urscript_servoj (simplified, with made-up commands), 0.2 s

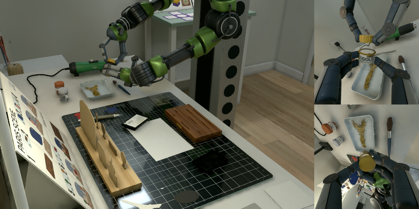R joints -35 -33 118 -50 -25 -102, 379 -47 134, 44 38 -81, -89 9 -44, 27, tips 0 -23 144, 12 22 146, -12 22 146. L joints -5 -12 82 63 -80 -47, 403 -21 92, 49 -87 -9, -70 -33 -64, 28, tips 0 23 144, 12 -22 145, -12 -23 146. Torso joints 702. Base. Camera 817 1213 634, -40 -78 -47, -89 46 0
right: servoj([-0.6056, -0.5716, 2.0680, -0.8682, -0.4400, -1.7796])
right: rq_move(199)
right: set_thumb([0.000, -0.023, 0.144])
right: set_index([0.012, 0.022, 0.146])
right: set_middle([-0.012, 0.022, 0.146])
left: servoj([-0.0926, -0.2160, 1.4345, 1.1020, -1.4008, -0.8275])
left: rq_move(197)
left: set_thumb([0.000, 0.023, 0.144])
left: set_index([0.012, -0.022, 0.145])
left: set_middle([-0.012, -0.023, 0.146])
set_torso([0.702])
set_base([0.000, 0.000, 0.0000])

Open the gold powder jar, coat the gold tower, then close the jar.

right: servoj([-0.6087, -0.5596, 2.0558, -0.8725, -0.4423, -1.7752])
right: rq_move(229)
right: set_thumb([0.000, 0.004, 0.133])
right: set_index([0.012, 0.000, 0.137])
right: set_middle([-0.012, 0.001, 0.138])
left: rq_move(228)
left: set_thumb([0.000, -0.005, 0.132])
left: set_index([0.012, 0.000, 0.138])
left: set_middle([-0.012, -0.001, 0.138])
set_base([0.000, 0.000, -0.0002])
